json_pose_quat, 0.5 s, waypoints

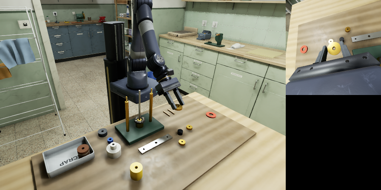R 514 -201 941, 70 -10 -71, -14 -99 0, 43. Base. Camera 849 -804 1360, -59 65 -48, 73 68 1
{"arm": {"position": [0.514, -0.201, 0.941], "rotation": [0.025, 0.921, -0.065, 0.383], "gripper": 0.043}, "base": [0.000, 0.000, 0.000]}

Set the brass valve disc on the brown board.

{"arm": {"position": [0.514, -0.202, 0.856], "rotation": [0.022, 0.922, -0.059, 0.382], "gripper": 0.035}}
